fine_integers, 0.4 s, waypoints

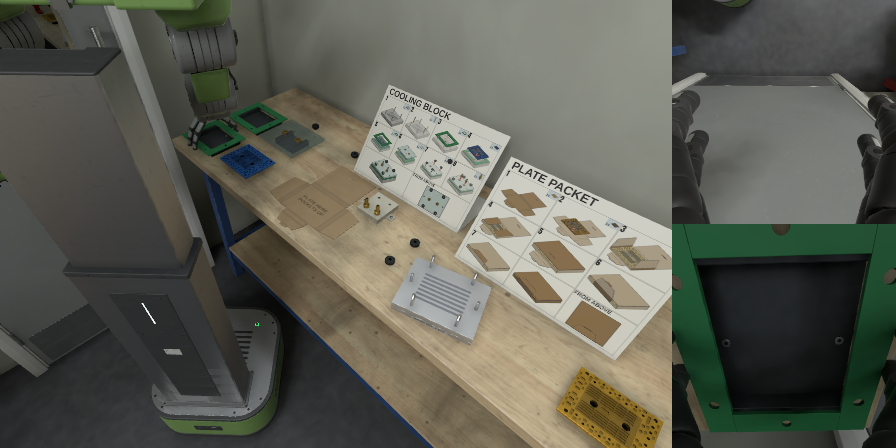R 568 21 20, 0 0 -100, -72 70 0, 126, tips 19 -87 139, 18 88 138, -18 88 138, -18 -87 138. L 133 490 65, 0 0 -100, -70 71 0, 126, tips 18 74 147, 18 -74 147, -18 -74 147, -18 74 147. Base. Camera -677 -471 832, 70 2 -71, 3 -100 0
56834,2071,2014,12243,-28927,-47,12610,1887,-8705,13887,1842,8848,13758,-1842,8787,13792,-1842,-8741,13817,13344,48989,6458,11949,-29014,37,12610,1842,7400,14657,1842,-7406,14654,-1842,-7405,14655,-1842,7408,14653,0,0,0

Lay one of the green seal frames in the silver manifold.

56805,2077,1980,12238,-28921,-56,12610,1886,-6326,14726,1842,5191,14899,-1842,4981,14984,-1842,-4960,15016,13345,48984,6460,11952,-29020,12,12610,1842,7402,14656,1842,-7409,14652,-1842,-7409,14653,-1842,7410,14652,-2,3,3
